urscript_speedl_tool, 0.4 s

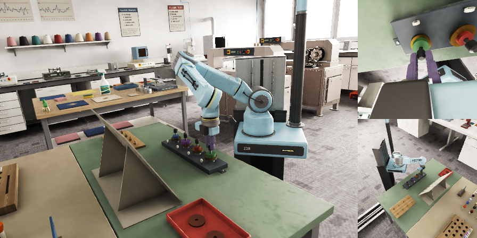R 97 393 896, 0 100 1, -53 0 85, 15. Base. Camera 481, -2 29 96, 100 8 0

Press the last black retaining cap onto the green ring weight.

speedl(in_tool([0.001, -0.001, -0.004, 0.00, 0.00, 0.00]), a=5)
rq_move(147)
set_base([0.000, 0.000, 0.000])
